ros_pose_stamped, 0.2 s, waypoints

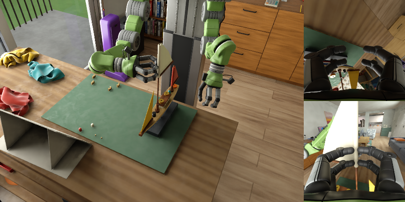R 517 111 356, -29 96 1, 96 29 -1, 5, tips 18 -7 130, 18 14 131, -18 15 131, -18 -7 130. L 461 311 200, 43 0 -90, 78 50 37, 37, tips 19 27 131, 18 -26 131, -18 -26 131, -18 26 131. Base. Camera 1239 441 935, -65 -32 -69, -46 89 1
right_pose: {position: {x: 0.5171, y: 0.1109, z: 0.3559}, orientation: {x: -0.423, y: -0.562, z: -0.419, w: 0.574}}
right_gripper: {position: 0.0054}
right_thumb: {thumb_x: 0.0179, thumb_y: -0.0071, thumb_z: 0.1299}
right_index: {index_x: 0.0184, index_y: 0.0144, index_z: 0.1311}
right_middle: {middle_x: -0.0184, middle_y: 0.0149, middle_z: 0.1306}
right_ring: {ring_x: -0.0184, ring_y: -0.0070, ring_z: 0.1301}
left_pose: {position: {x: 0.4607, y: 0.3112, z: 0.1995}, orientation: {x: 0.488, y: 0.845, z: 0.109, w: 0.191}}
left_gripper: {position: 0.0367}
left_thumb: {thumb_x: 0.0189, thumb_y: 0.0266, thumb_z: 0.1307}
left_index: {index_x: 0.0184, index_y: -0.0261, index_z: 0.1306}
left_middle: {middle_x: -0.0184, middle_y: -0.0260, middle_z: 0.1308}
left_ring: {ring_x: -0.0184, ring_y: 0.0258, ring_z: 0.1306}
base: {forward: 0.0000, left: 0.0000, turn_left: 0.000}

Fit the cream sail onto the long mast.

right_pose: {position: {x: 0.5156, y: 0.1108, z: 0.3427}, orientation: {x: -0.417, y: -0.566, z: -0.417, w: 0.576}}
right_gripper: {position: 0.0000}
right_thumb: {thumb_x: 0.0181, thumb_y: -0.0014, thumb_z: 0.1254}
right_index: {index_x: 0.0184, index_y: 0.0061, index_z: 0.1276}
right_middle: {middle_x: -0.0184, middle_y: 0.0036, middle_z: 0.1231}
right_ring: {ring_x: -0.0184, ring_y: 0.0038, ring_z: 0.1236}
left_pose: {position: {x: 0.4608, y: 0.3112, z: 0.1995}, orientation: {x: 0.488, y: 0.845, z: 0.110, w: 0.191}}
left_gripper: {position: 0.0365}
left_thumb: {thumb_x: 0.0188, thumb_y: 0.0268, thumb_z: 0.1308}
left_index: {index_x: 0.0184, index_y: -0.0260, index_z: 0.1307}
left_middle: {middle_x: -0.0184, middle_y: -0.0253, middle_z: 0.1302}
left_ring: {ring_x: -0.0184, ring_y: 0.0261, ring_z: 0.1306}
